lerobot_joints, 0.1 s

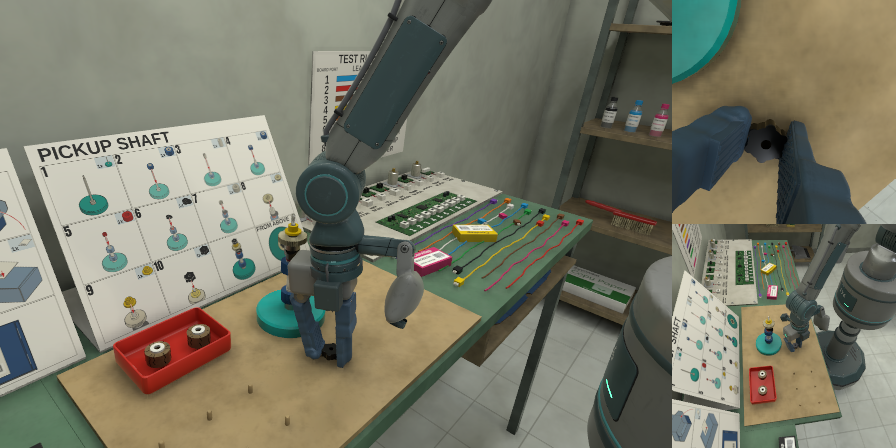R joints -20 48 105 1 32 -84, 507 179 821, -10 -3 -99, -97 -22 10, 25. Torso joints 221. Base. Camera 283 630 1248, 43 -80 -41, -87 -50 6
{"j1.pos": -20.3, "j2.pos": 48.3, "j3.pos": 105.3, "j4.pos": 1.0, "j5.pos": 32.0, "j6.pos": -83.7, "grip.pos": 27, "t1.pos": 221.3, "forward.pos": 0.0, "left.pos": 0.0, "turn_left.pos": 0.0}

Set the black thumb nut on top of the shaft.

{"j1.pos": -20.2, "j2.pos": 45.6, "j3.pos": 106.2, "j4.pos": 1.0, "j5.pos": 33.5, "j6.pos": -84.0, "grip.pos": 24, "t1.pos": 221.3, "forward.pos": 0.1, "left.pos": 0.1, "turn_left.pos": 0.0}
